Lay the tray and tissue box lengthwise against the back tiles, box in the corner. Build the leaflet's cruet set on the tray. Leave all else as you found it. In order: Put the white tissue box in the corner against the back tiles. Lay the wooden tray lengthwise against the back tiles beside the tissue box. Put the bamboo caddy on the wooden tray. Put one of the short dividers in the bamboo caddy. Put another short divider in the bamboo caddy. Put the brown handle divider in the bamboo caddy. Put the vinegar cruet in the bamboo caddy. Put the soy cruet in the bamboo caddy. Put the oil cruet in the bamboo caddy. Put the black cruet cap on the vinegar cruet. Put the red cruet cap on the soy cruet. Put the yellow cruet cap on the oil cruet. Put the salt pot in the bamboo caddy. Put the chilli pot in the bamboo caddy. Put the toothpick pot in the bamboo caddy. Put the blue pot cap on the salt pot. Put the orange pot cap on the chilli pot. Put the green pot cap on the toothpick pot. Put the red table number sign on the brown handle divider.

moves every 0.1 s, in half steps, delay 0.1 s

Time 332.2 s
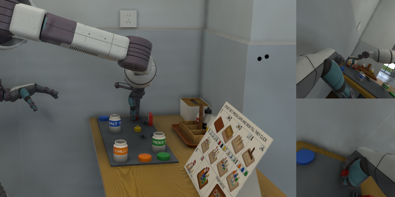C514 R488659780500600500506500600023t522536653i534579655m509581655e491559649 L383632743584538462451529418119t521514652i530370654m506370654e218609702

R528428490e515454480
R546420479e517452468
R572432467504500501500e514464454
R588456460508500501500e510480449
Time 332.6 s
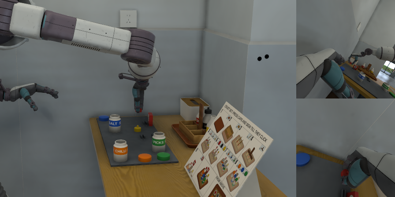C514 R495645777500600501506499600023t522536653i534578654m508581655e494552645 L383632744584538462451529418119t521514652i530370654m506370654e218609702

R602468456510500502500
R604470458508500499500
R600474458506500499500
R600472458506500499500
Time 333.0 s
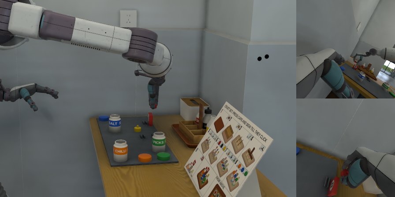C514 R512639770500600506506494600023t522536653i534578654m508581655e495549635 L383632743584538462450529418119t521514652i530370654m506370654e218609702

R600474456508500501500e499506467
R601474456508500499500
R602472458508500499500
R600474456506500499500
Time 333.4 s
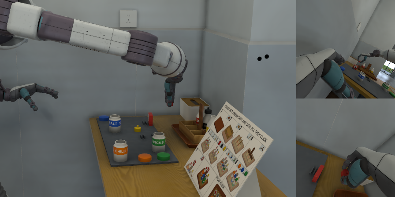C514 R534632761500599512506488599023t522536653i534578654m508581655e495551629 L383632744584538463451529418119t521514652i530370654m506370654e218609702

R600474458506500499500
R600472458506502499500e500506502
R600474458508502499500e500504510
R596474459508500499500
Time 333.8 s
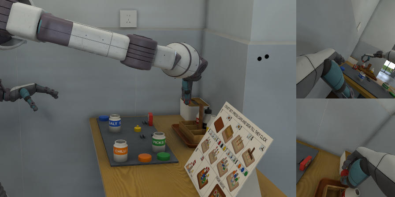C514 R555627752500599516506484598023t522536653i534578654m508581655e495554627 L383632743584538462451529418119t521514652i530370654m506370654e218609702

R580476467506500499500
R561486474504500499500
R534500487
R513512494
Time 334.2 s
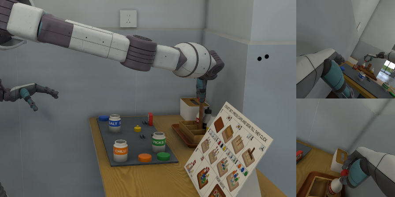C514 R570623746500598521506479598023t522536653i534578654m508581655e494555631 L383632743584538463451529418119t521514652i530370654m506370654e218609702

R502516500
R500512500
R500506502
hold
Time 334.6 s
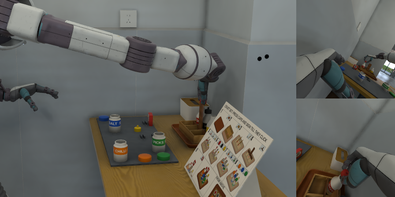C514 R571626746501598521506479598023t522536653i534578654m508581655e494557633 L383632744584538462451529418119t521514652i530370654m506370654e218609702

R500502500
hold
Rt500513496m500492496
hold
hold
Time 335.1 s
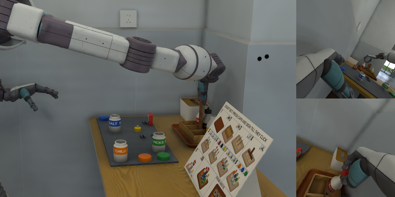C514 R571626746501598521506479598023t522536653i534578654m508580655e494557633 L383632744584538462451529418119t521514652i530370654m506370654e218609702

R499514494
R498528488500500498500
R498530489
R499518496
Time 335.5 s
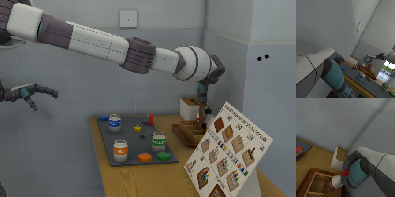C514 R570629745501598521506479598023t521535653i534578654m509580654e493558632 L383632744584538462451529418119t521514652i530370654m506370654e218609702

R501504506
R500504512
R500502514496500499500
R501504508492500501500
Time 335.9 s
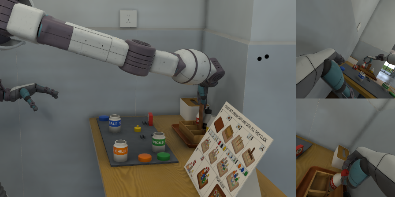C514 R571631745502598521506479598023t521535653i534578654m509580654e493560633 L383632743584538463451529418119t521514652i530370654m506370654e218609702

R501504504484500501500
R501506506477500502500e505470543
R499504508473500502500
R501504504476500500500
